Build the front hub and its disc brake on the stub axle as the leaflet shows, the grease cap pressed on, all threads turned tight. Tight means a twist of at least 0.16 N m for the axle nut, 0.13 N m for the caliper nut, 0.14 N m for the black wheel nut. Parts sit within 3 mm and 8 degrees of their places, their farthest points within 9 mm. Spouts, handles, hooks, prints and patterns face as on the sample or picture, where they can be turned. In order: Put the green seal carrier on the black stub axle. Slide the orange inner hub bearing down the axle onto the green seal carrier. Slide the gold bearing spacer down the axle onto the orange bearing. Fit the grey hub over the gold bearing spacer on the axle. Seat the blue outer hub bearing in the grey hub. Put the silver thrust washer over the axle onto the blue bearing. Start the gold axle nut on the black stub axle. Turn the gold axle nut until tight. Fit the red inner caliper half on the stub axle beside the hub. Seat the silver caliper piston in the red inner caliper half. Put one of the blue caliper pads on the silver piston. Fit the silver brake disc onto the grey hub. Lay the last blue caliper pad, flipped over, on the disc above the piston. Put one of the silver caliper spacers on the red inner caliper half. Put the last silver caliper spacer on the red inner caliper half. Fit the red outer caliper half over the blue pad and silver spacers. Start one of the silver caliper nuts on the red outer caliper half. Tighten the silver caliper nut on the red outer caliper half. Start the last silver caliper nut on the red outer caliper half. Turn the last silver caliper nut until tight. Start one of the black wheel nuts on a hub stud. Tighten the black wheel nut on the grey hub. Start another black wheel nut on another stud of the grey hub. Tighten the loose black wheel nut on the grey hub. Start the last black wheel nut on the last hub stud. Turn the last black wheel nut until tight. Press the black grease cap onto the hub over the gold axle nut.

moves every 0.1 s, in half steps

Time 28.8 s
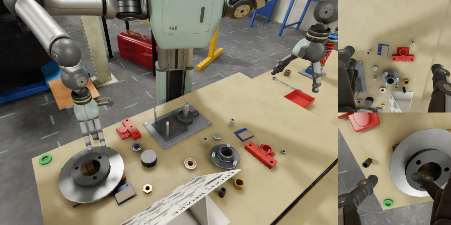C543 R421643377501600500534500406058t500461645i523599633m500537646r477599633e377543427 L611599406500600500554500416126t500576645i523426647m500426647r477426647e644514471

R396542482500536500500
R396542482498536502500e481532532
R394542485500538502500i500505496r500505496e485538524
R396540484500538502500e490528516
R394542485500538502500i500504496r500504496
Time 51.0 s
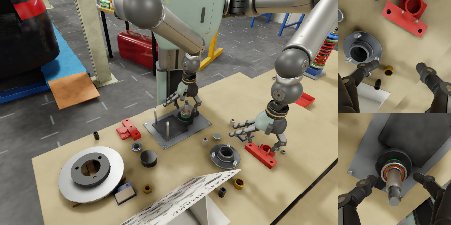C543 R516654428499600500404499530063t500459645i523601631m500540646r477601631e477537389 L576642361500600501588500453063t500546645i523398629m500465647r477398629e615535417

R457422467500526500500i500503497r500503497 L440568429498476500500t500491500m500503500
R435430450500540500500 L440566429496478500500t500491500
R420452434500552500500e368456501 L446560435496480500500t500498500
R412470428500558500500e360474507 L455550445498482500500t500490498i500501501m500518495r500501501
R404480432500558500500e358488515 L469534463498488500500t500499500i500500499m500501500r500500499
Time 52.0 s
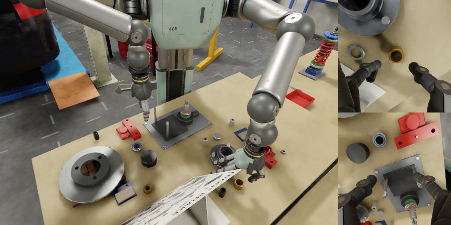C543 R467635398501600500474500597063t500459645i523603629m500540646r477603629e405529401 L561661342500600500596500473047t500534645i523402633m500469647r477402633e589554403

R387482469500560502500 Li500498498r500498498
R389482473500558502500 Li500495496r500495496
R401484478500552502500
R416484484498546502500
R438488489498534502500
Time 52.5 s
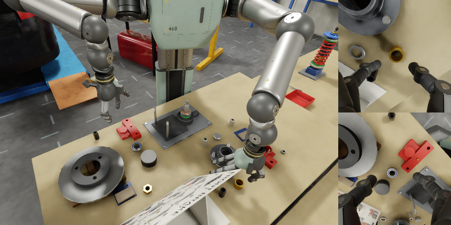C543 R440631392501600500522500597063t500459645i523603629m500540646r477603629e380537424 L561661342500600500596500473047t500534645i523399631m500469647r477399631e588554403

R462492495500520502500e481506526
R484496498
hold
hold
hold
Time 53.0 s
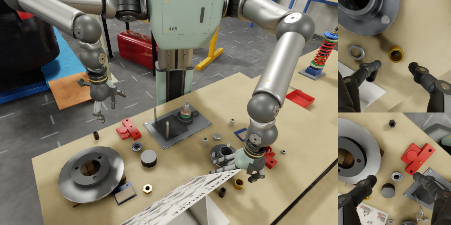C543 R437630391500600500528499596063t500459645i523603629m500540646r477603629e377538428 L561661342500600500596500473047t500534645i523398630m500469647r477398630e588554403

hold
hold
R504498502 L504498502
R506498502 L506498504
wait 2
L502498502
hold
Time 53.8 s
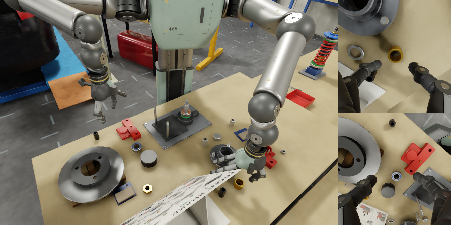C543 R437630391500600500528500596063t500459645i523603629m500540646r477603629e378538428 L562661342500600500596500473047t500534645i523398630m500469647r477398630e589554403

L502504504
L502512504
L504520502
L504530502
L502534502
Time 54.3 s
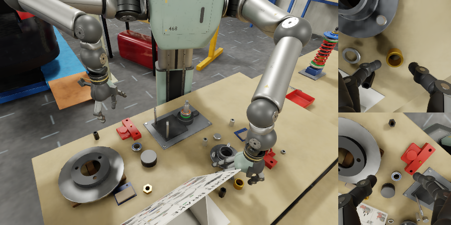C543 R437630391500600500528500596063t500459645i523603629m500540646r477603629e378538428 L562666342500600500596500473047t500534645i523398630m500469647r477398630e588557402

L500530502
L502522502
L502518504
L502512502t500497500m500504500
Lt500494500m500506500
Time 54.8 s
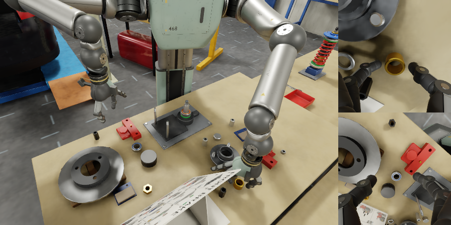C543 R437630391500600500528500596063t500459645i523603629m500540646r477603629e378538428 L562672342500600500596500473044t500533645i523398630m500471647r477398630e586562402

Lt500490500
Lt500495500m500506500
Lt500495500m500506500
Lt500499500m500502500
Lt500495499i500501500m500507498r500501500
Lt500491497i500503503m500513495r500503503
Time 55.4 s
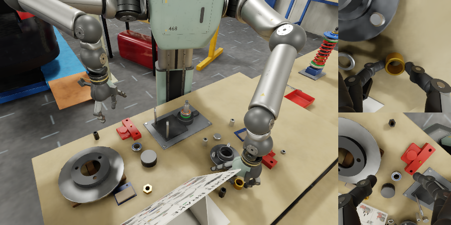C543 R437630391500600500528500596063t500459645i523603629m500540646r477603629e378538428 L562672341500600500596500472031t500526645i523399631m500477647r477399631e586562402

Lt500489497i500506505m500516494r500506505
Li500507505r500507505
L500496504t500489497i500507505m500516495r500507505
L500492504i500507505r500507505
L502488504i500507504r500507504
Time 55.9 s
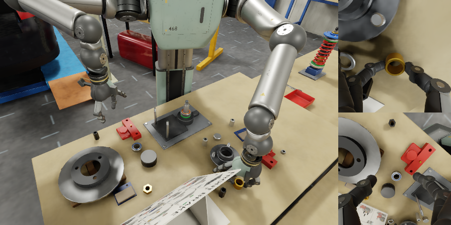C543 R437630391500600500528499596063t500459645i523603629m500540646r477603629e378538428 L562671342500600500596500473029t500525645i523409638m500478646r477409638e586562402

L502482504i500506504r500506504
L502472506
L500456508500502500500i500504502r500504502
L493444522500508500500i500502501r500502501
L481436540500516500500e524444507
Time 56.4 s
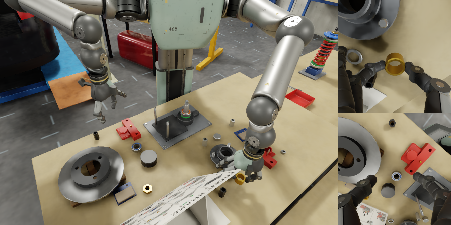C543 R437630391500600501528499596063t500459645i523603629m500540646r477603629e378538428 L561663343500600500595500470029t500524645i523417643m500478646r477417643e590555403

L471436563500524500500i500502501r500502501
L462444581500532500500
R502498504 L454450595502538500500
L452452597502540500500
L452454597502540500500e508456512
